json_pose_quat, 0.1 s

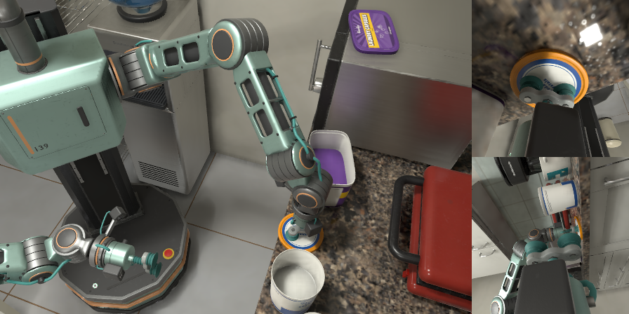R 557 99 95, 65 76 -1, 0 -1 -100, 40. L 588 441 10, 0 0 -100, -5 -100 0, 0. Camera 924 106 863, -56 27 -78, 44 90 0
{"right": {"position": [0.557, 0.099, 0.095], "rotation": [0.659, -0.666, 0.245, -0.248], "gripper": 0.040}, "left": {"position": [0.588, 0.441, 0.010], "rotation": [0.000, 1.000, -0.023, 0.001], "gripper": 0.000}}

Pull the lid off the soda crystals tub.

{"right": {"position": [0.542, 0.066, 0.101], "rotation": [0.660, -0.667, 0.243, -0.247]}, "left": {"position": [0.588, 0.442, 0.007], "gripper": 0.040}}
